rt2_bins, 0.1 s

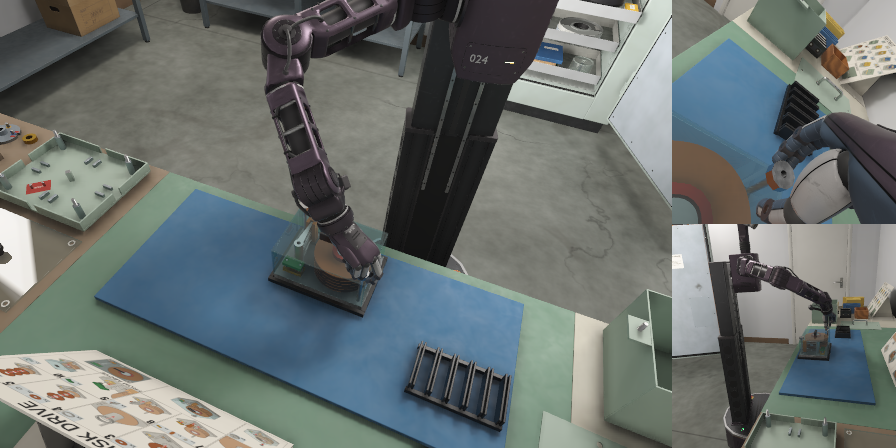R 506 -216 132, 1 -1 -100, 45 90 0, 33, tips 13 18 105, 20 62 106, 6 65 106, -8 33 55, -18 33 50. Base. Camera 995 -226 799, -67 -5 -74, -14 99 5

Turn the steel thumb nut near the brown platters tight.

0 131 135 127 128 128 128 162 128 128 128 128 128 128 128 128 128 128 128 128 128 128 128 128 128 128
